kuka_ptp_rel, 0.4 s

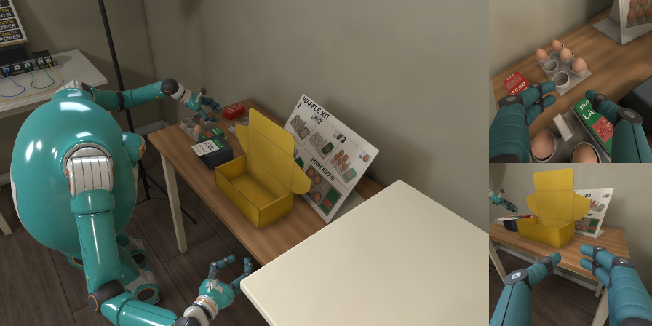R joints -2 30 65 94 111 -93 18, 306 -532 111, 81 57 -12, 58 -81 9, 28, tips 0 -23 145, 12 22 147, -12 22 147. L joints 39 52 -19 121 -141 71 -75, 557 212 110, 74 -25 -62, -47 -86 -21, 45, tips 0 31 146, 12 -30 147, -12 -30 147. Torso joints 470. Base. Camera 67 -1056 916, 35 70 -62, 89 -45 0

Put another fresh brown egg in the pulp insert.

R: GRIP(28.2)
L: PTP_REL {A1 12.44, A2 -8.49, A3 -5.70, A4 -18.85, A5 -2.42, A6 -2.48, A7 -3.87}
L: GRIP(44.9)
